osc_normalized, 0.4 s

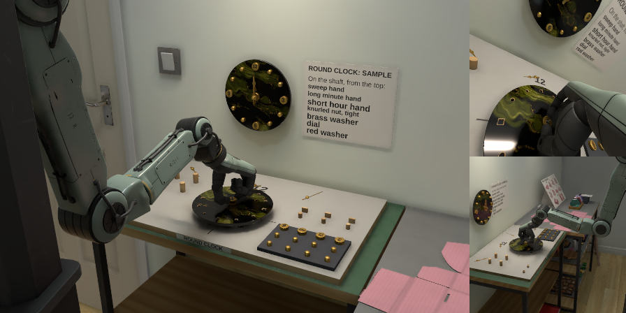R 592 -176 898, 0 0 -100, 77 -64 0, 8, tips 22 36 129, 24 73 131, 8 54 76, -13 52 68. Base. Camera -572 -467 1517, 90 22 -38, 23 -97 -2

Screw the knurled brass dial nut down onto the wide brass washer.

[0.004, -0.001, 0.003, -0.002, 0.002, -0.015, 0.79, -0.003, -0.057, 0.020, -0.007, 0.060, 0.021, 0.000, 0.000, 0.000, 0.000, 0.000, 0.000, 0.000, 0.000, 0.000]
